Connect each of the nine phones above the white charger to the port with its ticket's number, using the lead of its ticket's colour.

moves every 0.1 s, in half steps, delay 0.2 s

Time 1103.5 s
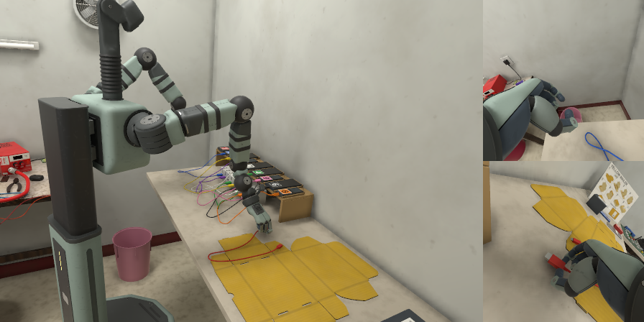C520 R536661504516598512555501416004t515527590i515550591m505538553r492535548e504550513 L430614641525589537582500443011t515477590i515444592m505463562r491466555e405521587

R486410452500494500500i501495498m500500501 L501502477490468505500
R486412444500482500500 L501502477488470504500
R489420436500472500500e475426395 L501502477488470504500
R495430427500468500500t501506498i501494497e468436372 L499502476488468504500
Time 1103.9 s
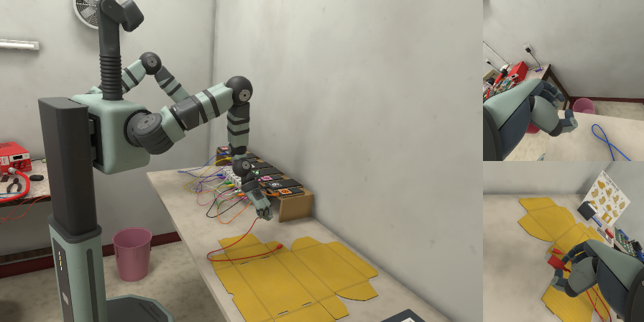C520 R534643497517598512556501417005t515526590i515550592m505538553r492536547e501532502 L430615636513593534594500465011t515477590i515444592m505463562r491466555e410525586

R502442420502466501500t501507497i501493496e457448360 L501502477486468503500
R511456414502466501500t501508497m500500499e446458374 L501502477486468500500
R518470409500466500500t501509496i502492495e445470405 L500504478488468500500e522522493
R523482405501468498500t501507497i501493496e457480441 L499504480488468500500e521520490
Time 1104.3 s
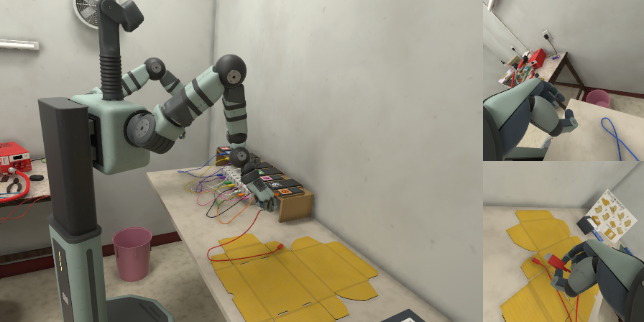C520 R534628481513598516574501432005t515526591i515550592m505538553r492536547e493517475 L431616630503596526599500489011t515477590i515444592m505463562r491466555e415530585

R530490403501468498500t501504498i501496498e479494470 L499502480487468499500e516520494
R533494402501466498500e499508476 L499502480487468499500e511518498
R529500400501464498500e516524472 L501502484489476498500e508512498
R526506398499466497500m500500501e533540471
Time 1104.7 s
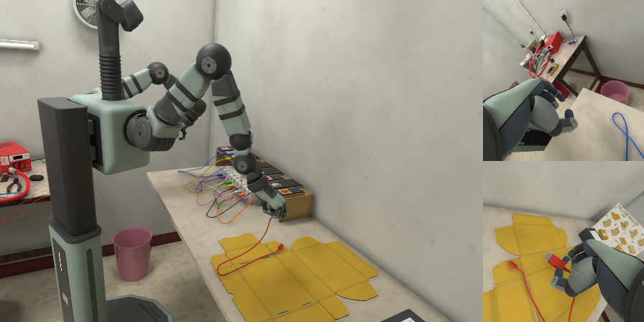C520 R539623460509598519588501452005t515526590i515550591m505538553r492536547e484513460 L431616625498599517599500514011t515477590i515444592m505463562r491466555e418534584

R523514398499466497500e546556473
R519522400501466498500e552574467 L494500498500500500500
R517528404501468498500e549588461
R515530407501468498500e542600451
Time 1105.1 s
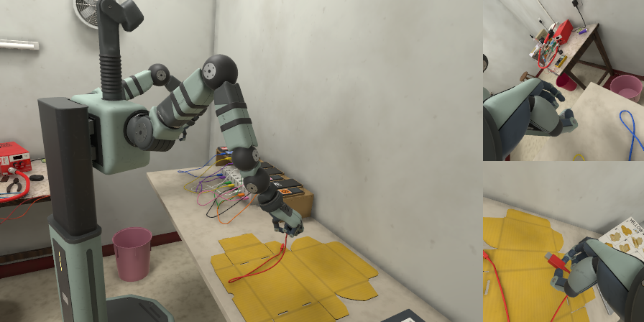C520 R546625438504598520597500477005t515526590i516550592m505538553r492536547e490521454 L432617623497599512597500524011t515477590i515444592m505463562r491466555e419535584

R512528415501470498500e528602446
R510526426501474498500i500495498e511600445
R508520441499480497500t500506498i501494497e500590448
R505514456499484497500t500505499i501495498m500500499e491572456
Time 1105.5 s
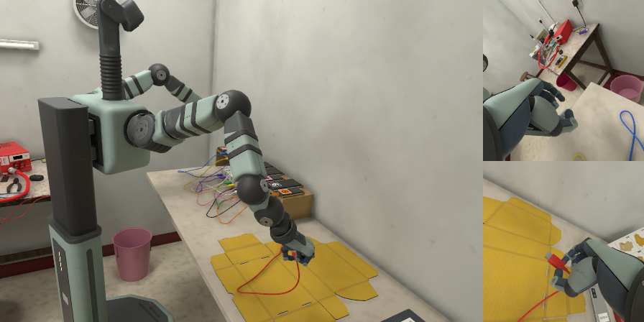C520 R549632418499598521600501502005t515526590i516550592m505538553r492536547e499541443 L432617623497599512597500524011t515477590i515444592m505463562r491466555e419535584

R503508473499488497500e489550469
hold
L497500501
Rm500500501
